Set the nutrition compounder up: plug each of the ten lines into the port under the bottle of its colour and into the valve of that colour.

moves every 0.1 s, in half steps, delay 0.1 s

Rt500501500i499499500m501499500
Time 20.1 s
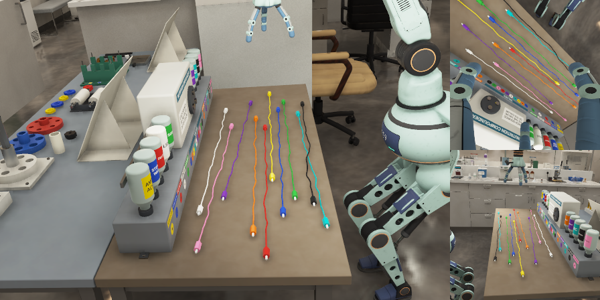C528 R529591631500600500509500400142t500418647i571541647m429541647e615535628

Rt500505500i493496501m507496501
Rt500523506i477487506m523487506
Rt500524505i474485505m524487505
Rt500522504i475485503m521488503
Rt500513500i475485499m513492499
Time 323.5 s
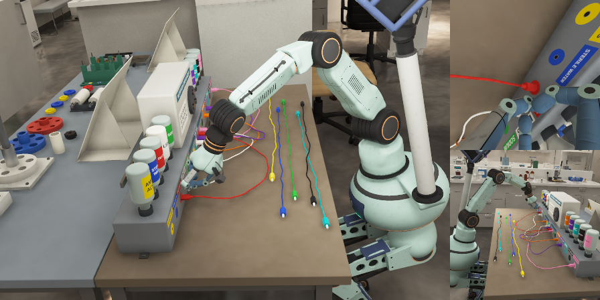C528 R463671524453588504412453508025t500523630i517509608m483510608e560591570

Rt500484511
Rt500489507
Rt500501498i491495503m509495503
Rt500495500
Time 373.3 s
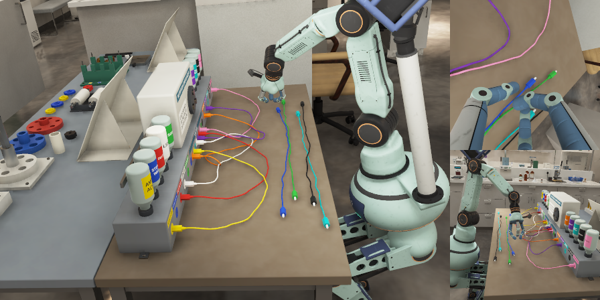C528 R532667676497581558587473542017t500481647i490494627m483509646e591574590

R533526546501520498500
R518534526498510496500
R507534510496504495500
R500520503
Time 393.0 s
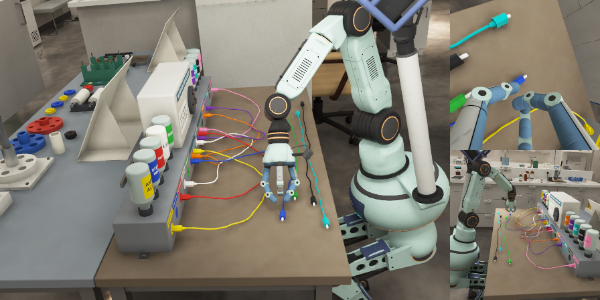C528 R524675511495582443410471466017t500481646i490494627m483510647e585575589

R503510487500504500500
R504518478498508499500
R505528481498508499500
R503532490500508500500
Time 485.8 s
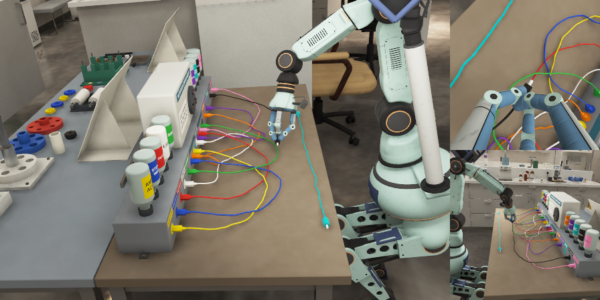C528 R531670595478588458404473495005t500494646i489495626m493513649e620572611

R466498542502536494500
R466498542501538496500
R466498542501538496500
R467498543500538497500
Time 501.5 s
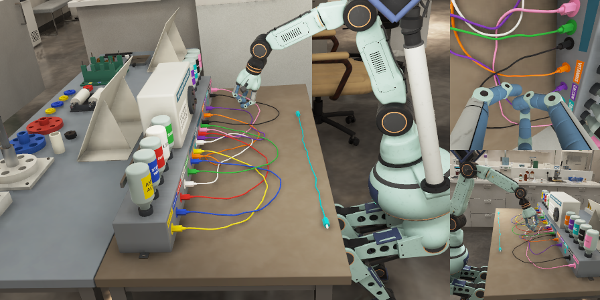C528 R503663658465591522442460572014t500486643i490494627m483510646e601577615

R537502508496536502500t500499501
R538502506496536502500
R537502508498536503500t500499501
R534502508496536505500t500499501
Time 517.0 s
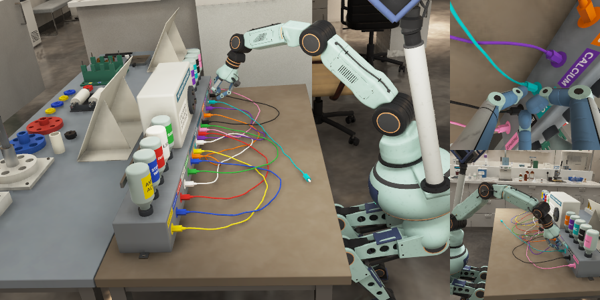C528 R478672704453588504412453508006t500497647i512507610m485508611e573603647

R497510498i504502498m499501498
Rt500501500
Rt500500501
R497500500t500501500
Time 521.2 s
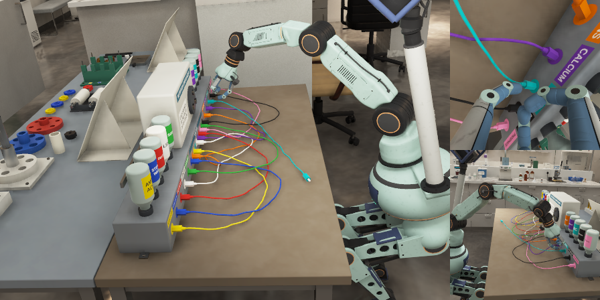C528 R477670705453588504412453508006t500484648i508503615m492502616e572604647

Rt500500498i489496501m507499504
Rt500503497i488496501m506500505
Rt500504496i488496501m505501505
Rt500504496i489496500m504502506
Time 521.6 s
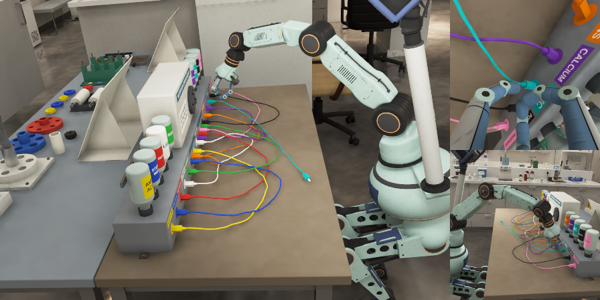C528 R477670705453588504412453508004t500483645i505500626m492500626e572604647

Rt500503497i489496500m503503506
Rt500502498i489495499m502504506
Ri488495496m501505506
R503492500t500501499m500504506
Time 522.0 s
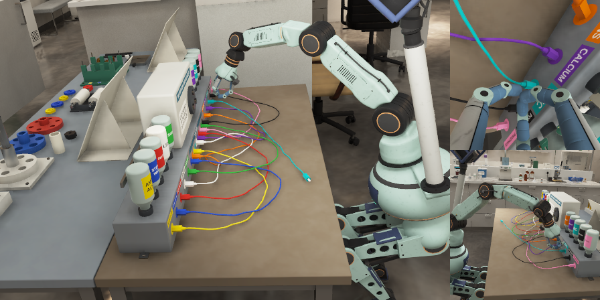C528 R477670705453588504412453508002t500485642i500498633m489503636e572604647

R508478496502500501500m499503506
R517470485m497502506
R526472467498500499500m495503506
R530480448495498496500
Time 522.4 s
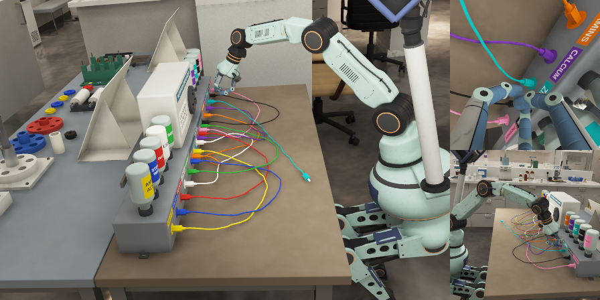C528 R480665702453588504412452508010t500487641i491495627m487508644e574601645

R534488436494496495500
R538492424492494494500
R543494414490492493500
R545496406489490491500t500500501
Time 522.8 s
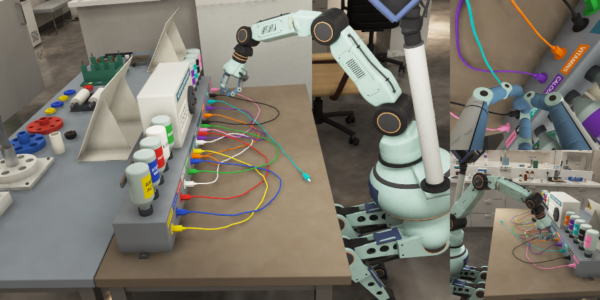C528 R487663687456590499411456507012t500487641i491495627m484510647e581592637

R545498406490490493500
R546500404490490493500t500499501
R545500406489490494500t500499501
R546502404489488494500
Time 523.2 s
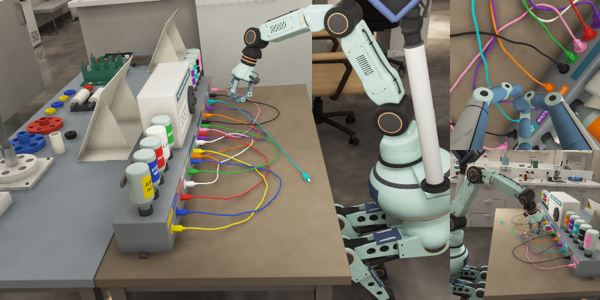C528 R497663666460591490408460504013t500486642i491495627m484510647e590584627

R545502406489486494500
R544502403489486494500t500499501
R544502403491486496500
R543502407491484496500t500498501
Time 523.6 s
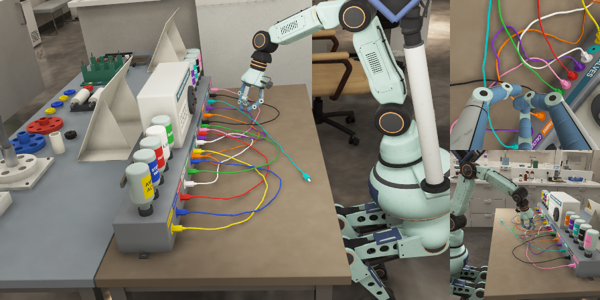C528 R507663645464591480407463498013t500485643i491495627m484510647e599578618

R545502406491482496500t500498501
R545504406490482497500t500498501
R542504406490482497500t500499501
R542502406490480497500t500498502
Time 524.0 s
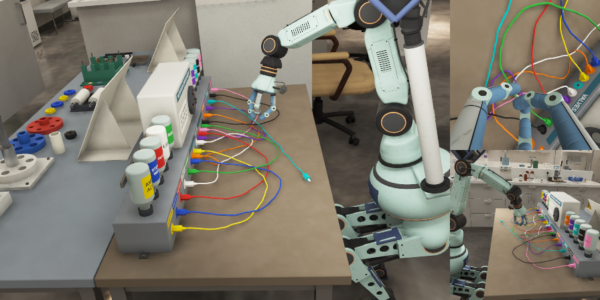C528 R517664624469590470407465488015t500483645i491495627m484510647e608575612

R542502406490480497500
R543504404490478497500
R544506403490476497500
R543506404490474497500
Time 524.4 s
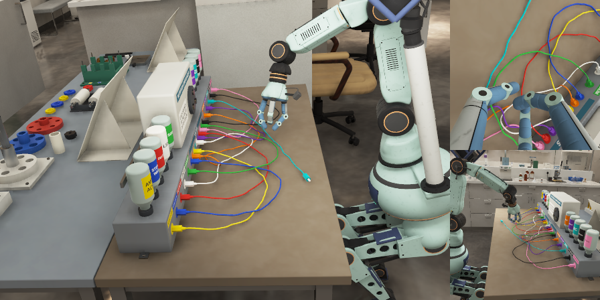C528 R526665603476588460409465476016t500481647i491495627m484510647e616573610

R543506404490474497500
R542506406491474496500
R542506406489472494500
R541508408489472494500
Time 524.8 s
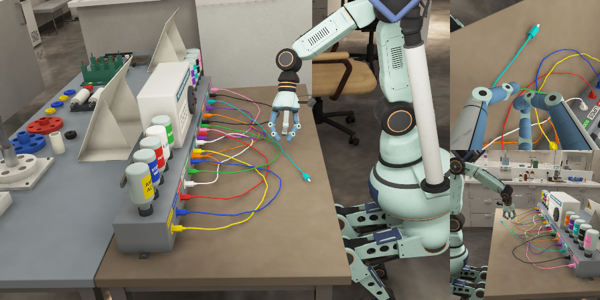C528 R536666582488586451415465461016t500481647i491495627m484510647e621572611

R538510411489472494500
R536514417490474493500
R528518431493478492500
R520526447496482489500
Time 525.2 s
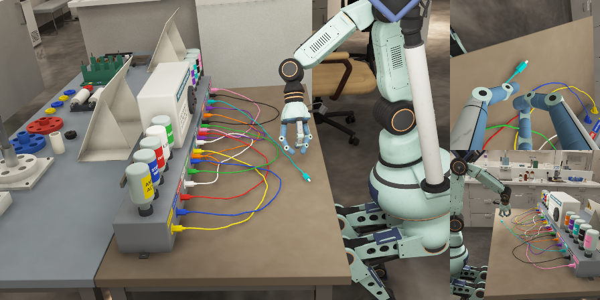C528 R544668566500583445421466449016t500481647i491495627m484510647e618573613

R510536470499490489500
R505532486500496490500
R501516496
hold
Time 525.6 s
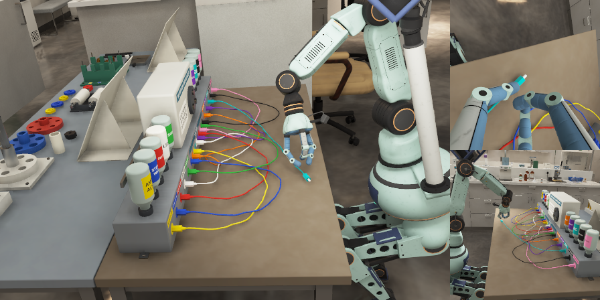C528 R547675558511582444423472443016t500481647i491495627m484510647e610574612

hold
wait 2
R503508490500496500500
R506520479500492500500
R506530482500492500500
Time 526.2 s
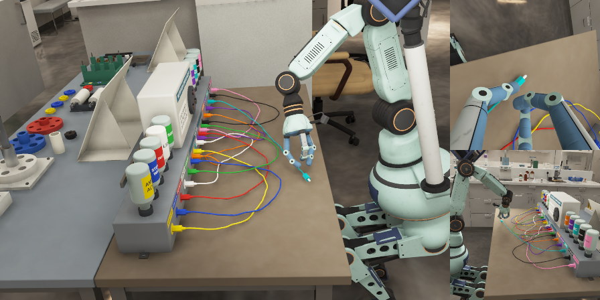C528 R547676557512582444424471442016t500481647i491495627m484510647e608575611

R504532488500492500500
R501526496
R500520500
hold
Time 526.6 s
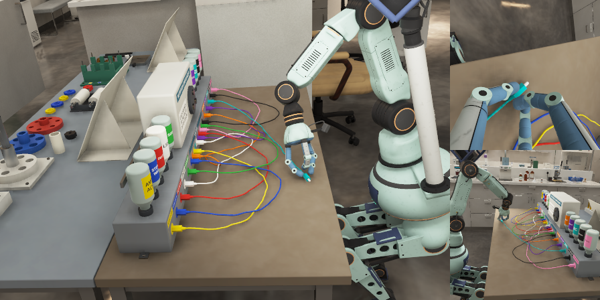C528 R548682554515582445427472438016t500481647i491495627m484510647e603576610

hold
hold
hold
Rt500509500m508495500
Rt500511500m511494499
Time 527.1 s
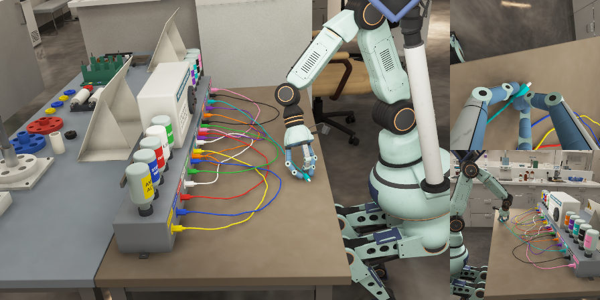C528 R548683554515582445427471438016t500482647i491495627m484509647e602576610

hold
Rt500509499m510493497
Rt500511497m513489494
Rt500514495m513489493
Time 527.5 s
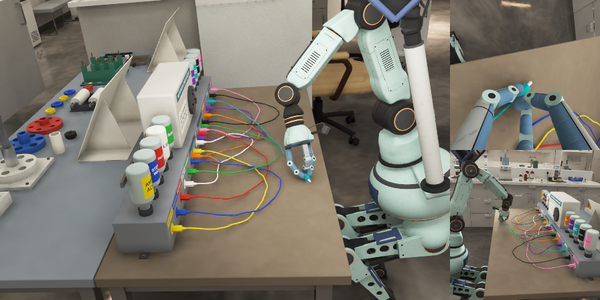C528 R548683554515582445427471438007t500489648i491495627m490508649e603576610

Rt500514492
Rt500514490
Rt500513489
hold
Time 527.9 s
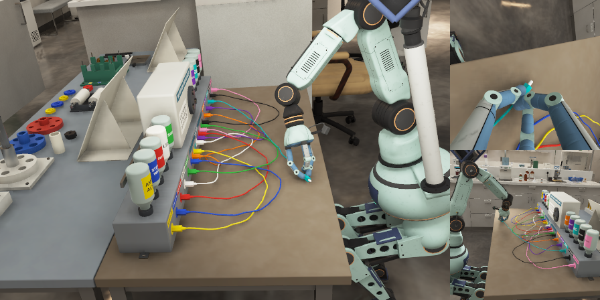C528 R548683554515582445427471438005t500493647i490495627m492511649e602576610

hold
hold
R500488500498500503500
R500474500498502506500
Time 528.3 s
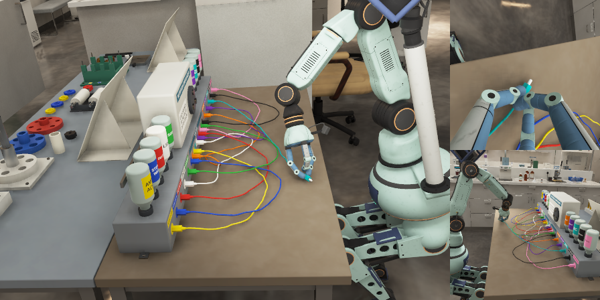C528 R548683554515582445427471438005t500493645i490495627m494512648e602576610

R495462504501506508500
R488456509504514508500
R474460518506524505500
R459470527509530502500
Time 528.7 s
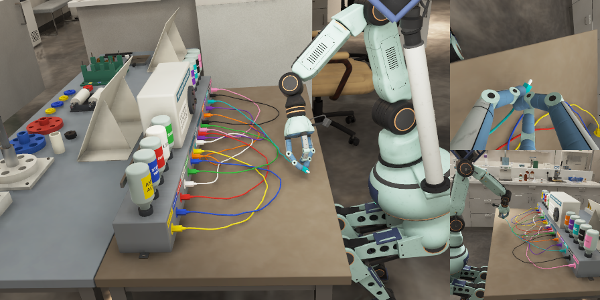C528 R546675556506583445424468443005t500493645i490495627m494512648e610574612

R454482530510534497500
R457486530511536496500
R458490528509536494500
R459494527508536496500
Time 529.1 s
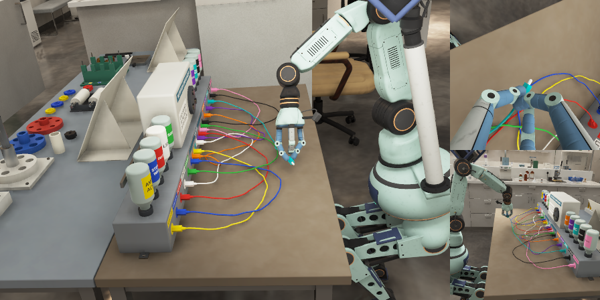C528 R538671562496587450413473459005t500493645i490495627m494512648e613574613

R461496525508536496500
R463496525508536496500
R463496525506536495500
R463496525505536496500
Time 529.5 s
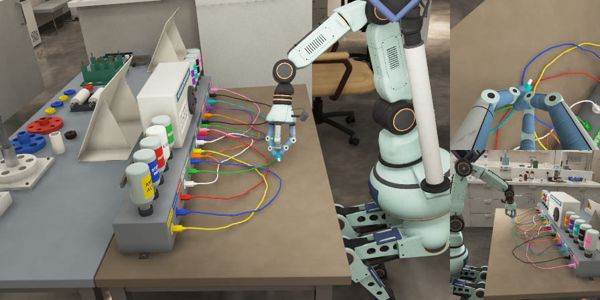C528 R529670567487590458404478483005t500493645i490495627m494512648e612574612

R465498523505536496500
R466500522505536496500
R466500522504536498500
R466498522501536498500
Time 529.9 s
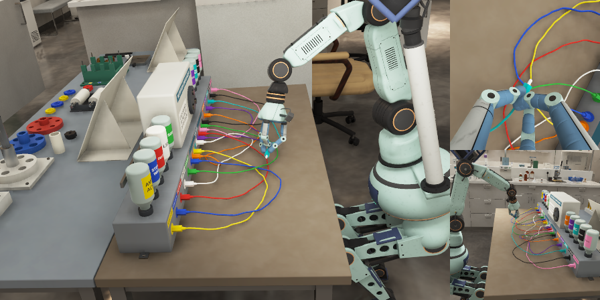C528 R520669574479592467402482512005t500493645i490495627m494512648e610574612

R467498523501538498500
R465498523500538500500
R465498523500538500500
R465500523500538500500
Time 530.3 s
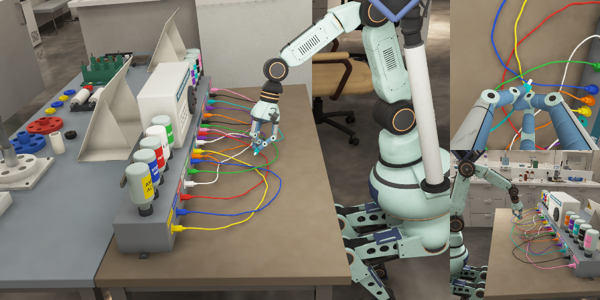C528 R512669579471592475409483538005t500493645i490495627m494512648e607575611

R466500522499538502500
R466500522498536503500
R465500523498536503500
R465500523498536503500
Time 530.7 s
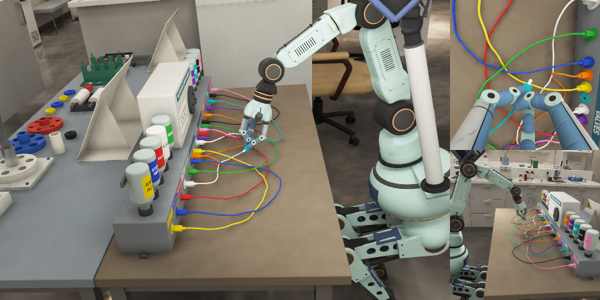C528 R505669583465592481421483559005t500493645i490495627m494512648e604576611

R463500525496536505500
R462500524496538505500
R461500525494538505500
R459502524494536505500
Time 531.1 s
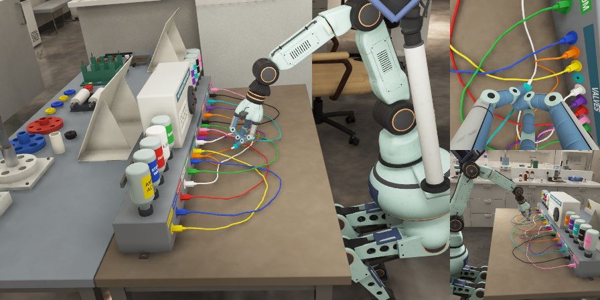C528 R496669589459591490444483581005t500493645i490495627m494512648e601577610

R457502527492536507500
R455502526494536508500
R452504526493534510500
R449506527491534508500
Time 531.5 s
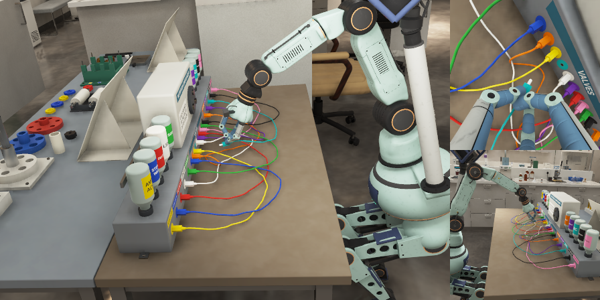C528 R488669595453588497466485593005t500493645i490495627m494512648e595579609

R442510526491532508500
R440516522493528510500
R447520513495520506500
R458518506498510503500
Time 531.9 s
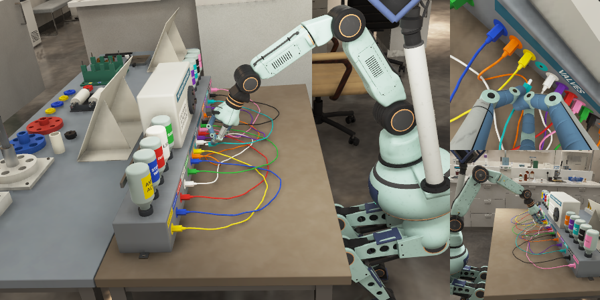C528 R474672601448585504491490599005t500493645i490495627m494512648e587584609

R476510502
hold
hold
hold
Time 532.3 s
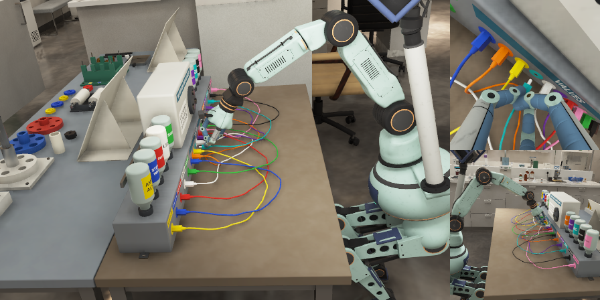C528 R469674601447585504494491599005t500493645i490495627m494512648e582587608

hold
R496500502500502500500
R493500502500504500500
R492500501500504500500
R493500500500504500500
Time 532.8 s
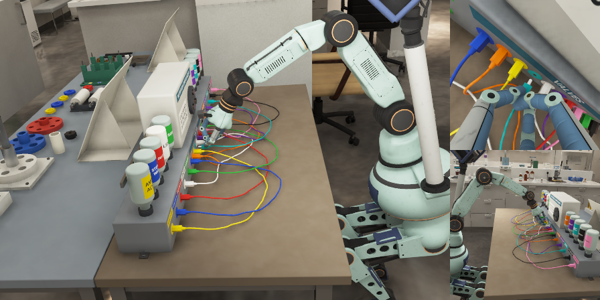C528 R469674602447585505495491599005t500493645i490495627m494512648e581587608

R493500500501504498500
R492500501500504497500
R492500501
R492500501500502503500
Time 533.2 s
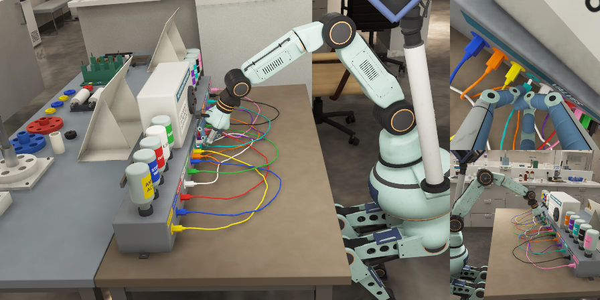C528 R467674602448585507498491600005t500493645i490495627m494512648e579588608

R494502501501500508500
R500504500502498514500
R500500503500492503500
R496496505499486489500
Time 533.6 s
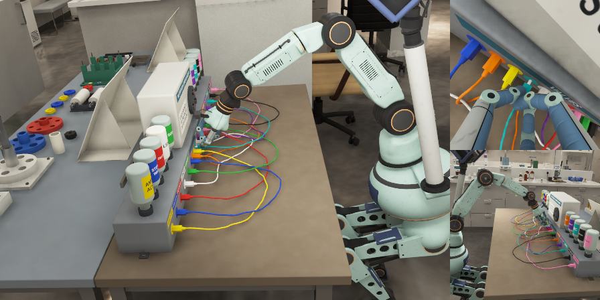C528 R466674602444582507499490600005t500493645i490495627m494512648e580588608

R492496501497496480500
R492496497499512482500
R495498494501520496500
R498504496501518511500
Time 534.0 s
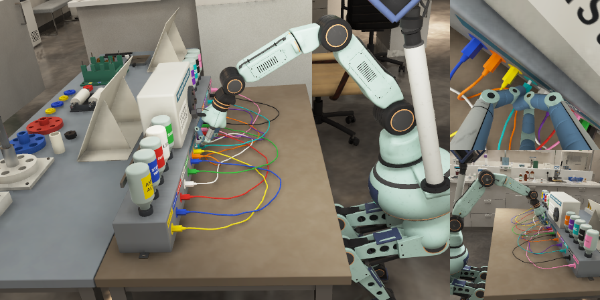C528 R465674602453588505496492600005t500493645i490495627m494512648e576590608

R498504499501502516500
R496502502501490511500
R495500504500490503500
R493498502499496494500
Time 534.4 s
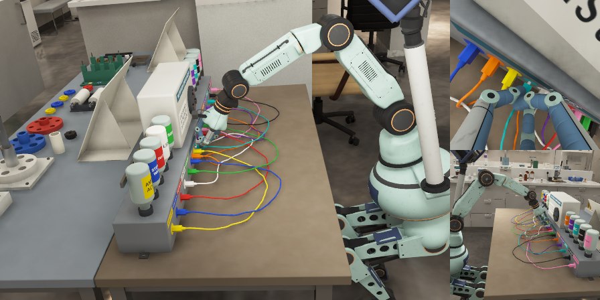C528 R465674602447584508502491600005t500493645i490495627m494512648e578589607

R492498501499500494500
R490500500501500496500
R493502500500500500500
hold
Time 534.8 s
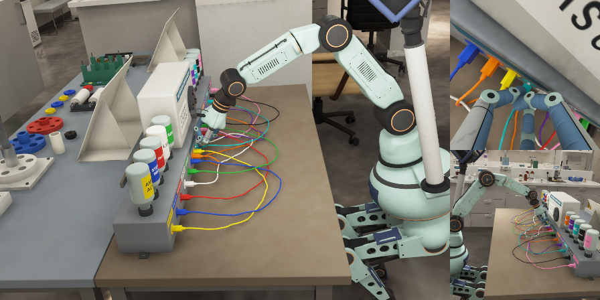C528 R464674602449586507498491600005t500493645i490495627m494512648e576590607

R499502502500500503500
R500502500
R500502500
hold
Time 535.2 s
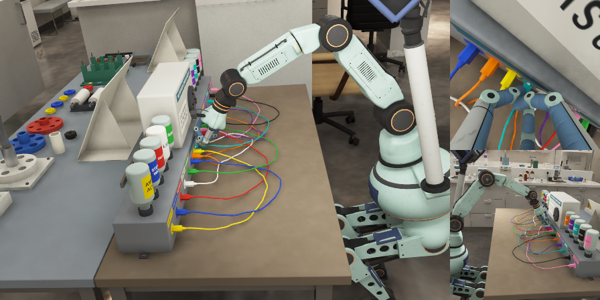C528 R464674602448585507499491600005t500493645i490495627m494512648e577590607

hold
Rt500483499m490506500
Rt500487497m490506499
Rt500486497m490507499
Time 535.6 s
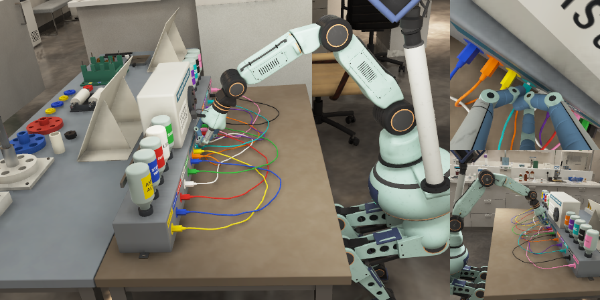C528 R464674602448585507499491600005t500493644i490495627m494512648e577590607

Rt500492501m493502500
Rt500497504m496497500
Rt500501505m499495500
Rt500507502
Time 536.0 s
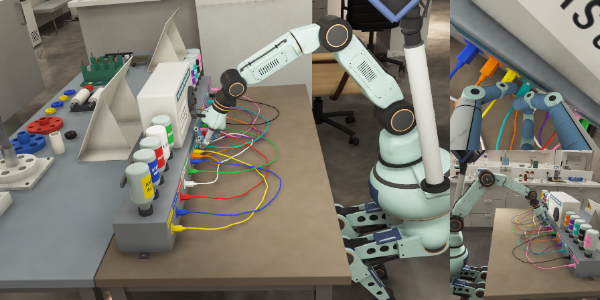C528 R464674602448585507499491600022t500478643i490494627m483516647e577590607

Rt500513496m501498500
Rt500512493
Rt500498499m500499500
Rt500489504
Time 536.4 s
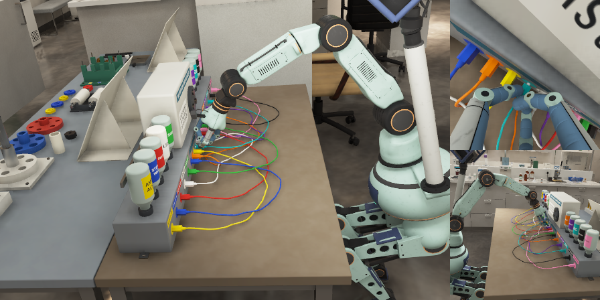C528 R464674602448585507499491600012t500490641i490494627m483513647e577590607

Rt500488506
R502498501
R512494501503496500500t500498500m500499500
R523492500507486498500t500503495
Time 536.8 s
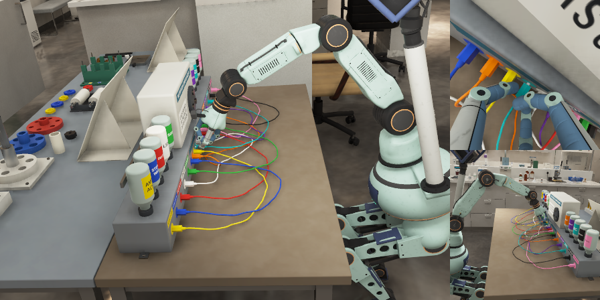C528 R464674602448585507499491600019t500480646i490494627m483512647e577590608

R524490498520464497500t500503496
R520492500535438494500t500498501m499499500
R514494501544422491500t500495504
R510496500547414491500t500496504
